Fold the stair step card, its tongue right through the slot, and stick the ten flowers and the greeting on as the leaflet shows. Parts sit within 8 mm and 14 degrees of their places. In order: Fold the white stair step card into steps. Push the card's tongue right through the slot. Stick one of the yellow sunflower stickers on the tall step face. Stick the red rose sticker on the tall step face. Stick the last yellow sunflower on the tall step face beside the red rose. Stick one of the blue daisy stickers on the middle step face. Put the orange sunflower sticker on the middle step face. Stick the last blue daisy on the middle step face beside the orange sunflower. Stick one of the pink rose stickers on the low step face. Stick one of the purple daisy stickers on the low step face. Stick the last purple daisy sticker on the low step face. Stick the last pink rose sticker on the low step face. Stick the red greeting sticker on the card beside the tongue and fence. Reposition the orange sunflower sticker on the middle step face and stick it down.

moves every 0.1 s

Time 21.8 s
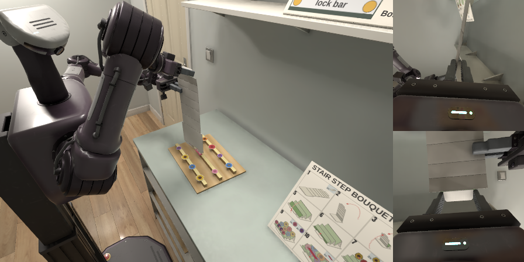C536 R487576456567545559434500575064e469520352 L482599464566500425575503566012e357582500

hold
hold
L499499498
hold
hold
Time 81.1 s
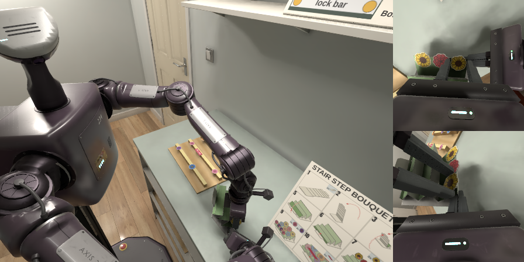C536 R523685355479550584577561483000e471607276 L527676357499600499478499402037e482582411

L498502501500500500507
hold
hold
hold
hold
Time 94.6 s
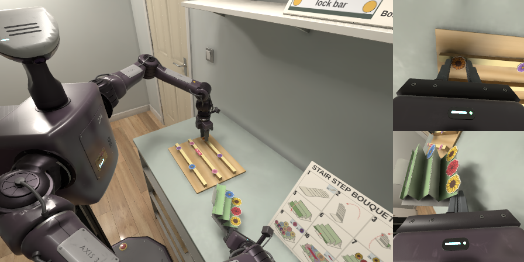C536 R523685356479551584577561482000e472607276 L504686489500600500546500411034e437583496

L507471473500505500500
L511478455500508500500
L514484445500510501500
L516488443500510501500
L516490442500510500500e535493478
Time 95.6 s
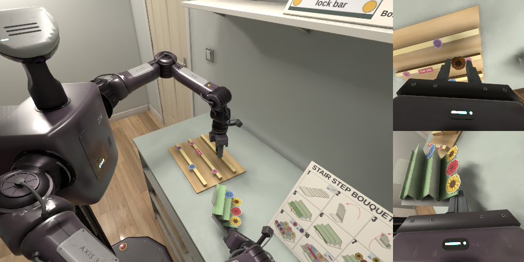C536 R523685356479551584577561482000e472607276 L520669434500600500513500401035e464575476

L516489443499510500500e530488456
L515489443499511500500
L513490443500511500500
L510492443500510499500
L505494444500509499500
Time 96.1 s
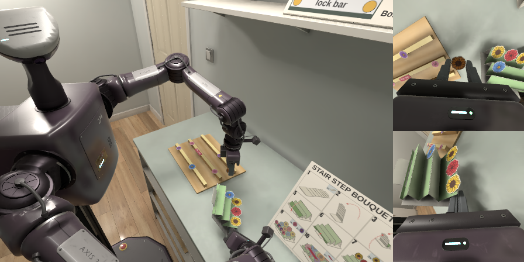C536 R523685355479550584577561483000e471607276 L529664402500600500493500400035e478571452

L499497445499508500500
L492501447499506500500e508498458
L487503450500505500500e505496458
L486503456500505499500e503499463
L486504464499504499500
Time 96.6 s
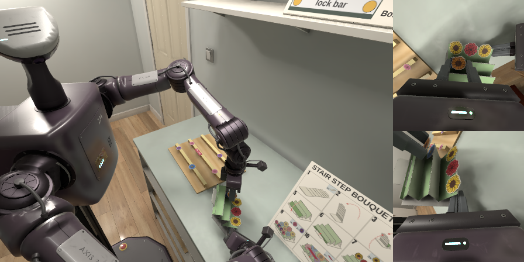C536 R523685355479550584577561483000e471607276 L525665373500600500481500402035e482570429

L492502480
L497500495
hold
hold
hold
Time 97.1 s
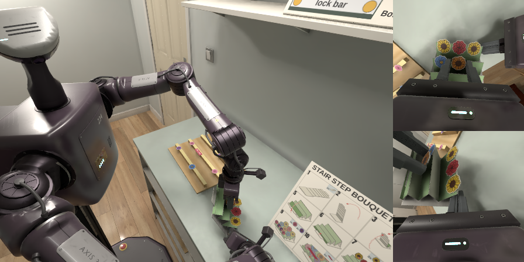C536 R523685355479550584577561483000e472607276 L523665368500600499479499402035e482571426

hold
L495502501501500501500
L493505502501501501500
L495505502
L498503502499500500510
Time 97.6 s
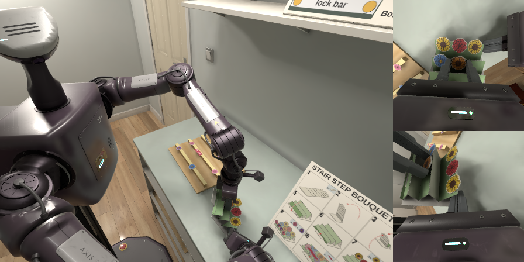C536 R523685355479550584577561483000e471607276 L522667368499600500478500402035e482572426

L499501502499500500507
L498500501500500500500
hold
hold
hold
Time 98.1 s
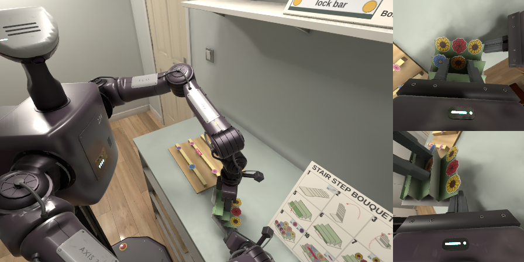C536 R523685355479550584577561483000e472607276 L522668368499600500479499402042e482572426

hold
L499498500
L498497497
L496497488
L495499482
L495502487
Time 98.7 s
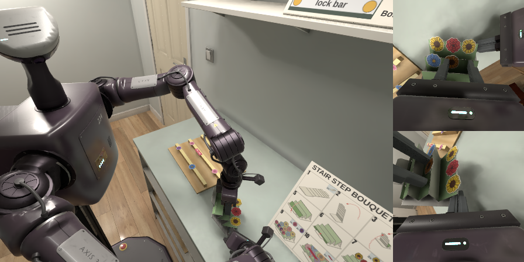C536 R523685355479550584577561483000e471607276 L521667363499600500479499402042e482572422

L497504496
L499503501
L500499504500500500504
L501489510
L504480520500498500500
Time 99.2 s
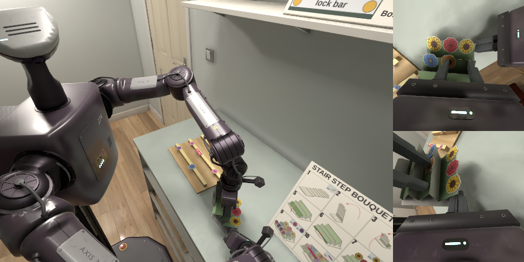C536 R523685355479551584577561483000e472607276 L521667364499600500479500402042e482572422

L508483538500497500500
L512492555500496500500
L514497563499495500500
L511499564500494500500
L499502561500492500500
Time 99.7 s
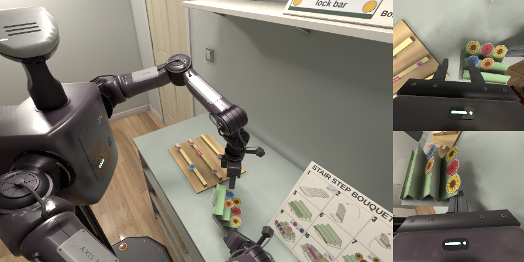C536 R523685356479550584577561483000e472607276 L527662392499600500487499401046e480568444

L485506558500488500500e485500546
L470511551501485500500
L458516543501483500500
L453519539501482500500
L452518537501481500500
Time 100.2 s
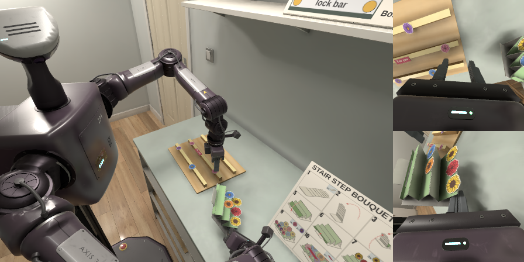C536 R523685355479550584577561483000e471607276 L510669419499600500516500401046e467571471

L451518537500481500500
L453519535500482500500
L460521529501485500500e472510525
L470520521501489500500
L485512511
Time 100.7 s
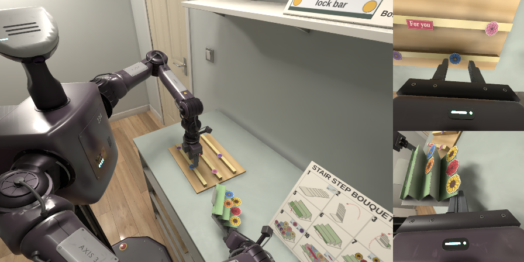C536 R523685356479551584577561482000e472607276 L488680436500600500545500411046e449578489

L495504503
hold
hold
hold
hold
hold
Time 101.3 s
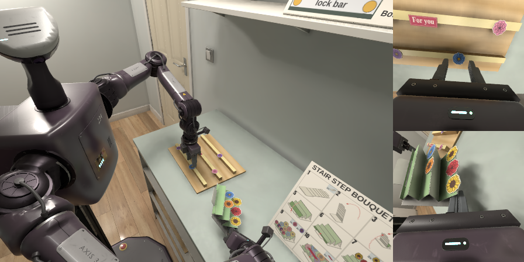C536 R523685356479551584577561483000e472607276 L487681436500600501546501411046e449578490

hold
L500499499
hold
hold
hold
L498508500500499500500
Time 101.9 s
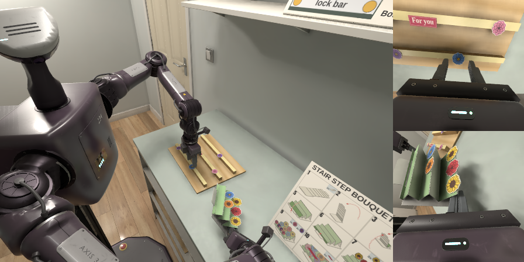C536 R523685356479551584577561483000e472607276 L487681436500600501546501411046e449578489

L497516500499499500500
L498516500
L499511500
L499506500
L498502499500500500488
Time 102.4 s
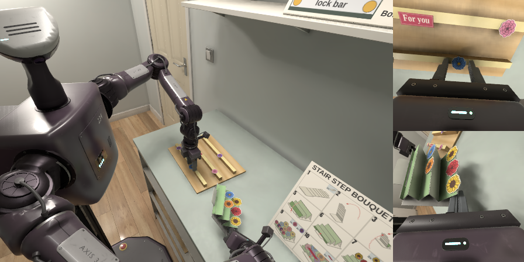C536 R523685356479551584577561482000e472607276 L487688436499600500547500411046e450581489

hold
hold
hold
L500498500
L502485498500501500500
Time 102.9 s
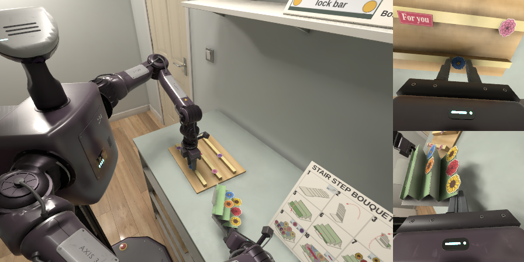C536 R523685356479551584577561482000e472607276 L487688436499600500547500412035e450581489

L507470493500503500500
L521468483500508500500
L535473472500513500500e532483473
L543478466500516500500
L546481464500518500500
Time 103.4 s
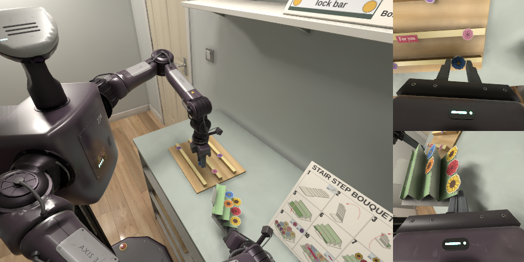C536 R523685356479551584577561482000e472607276 L501674425500600500530500404035e461574479

L546482464500518500500
L545482464499518500500
L542483462499517499500
L538485458499516499500e524492446
L525489453500514499500
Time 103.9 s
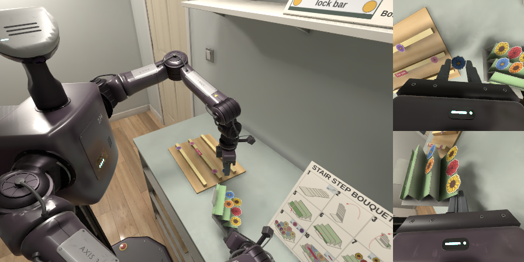C536 R523685355479551584577561482000e471607276 L526665404498600499496499400035e477569454

L512493448500511499500
L497498447500507500500
L488501448499504499500
L484503449499503499500
L484503450500503500500
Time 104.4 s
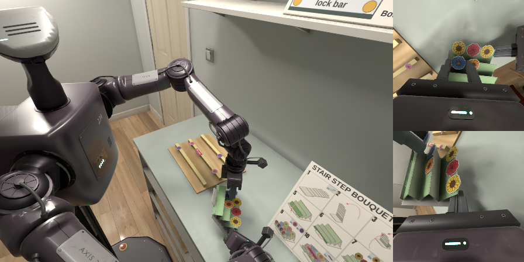C536 R523685355479550584577561483000e471607276 L526664375499600499483499402035e482570431

L486503454500503500500
L488503462
L492501479499501499500
L496499495
hold
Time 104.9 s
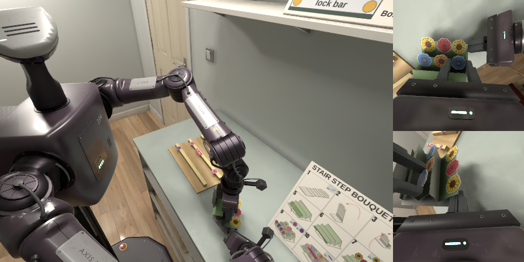C536 R523685355479550584577561483000e472607276 L521665358499600499479499402035e482572418

L499499502
hold
L496503500501501501500
L494505501
L495505502
